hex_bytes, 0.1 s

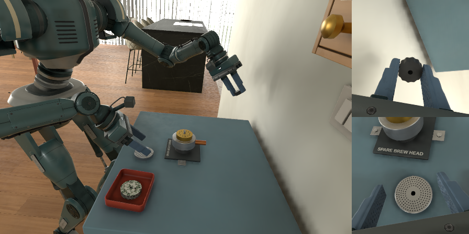R -76 388 558, 69 70 21, 30 -1 -95, 74. L 246 274 762, 59 76 -27, -50 60 63, 31. Base. Camera 431, 3 46 89, 100 -6 0

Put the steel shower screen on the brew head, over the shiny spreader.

7C77FC838800800800547800800800800800800C45800800800
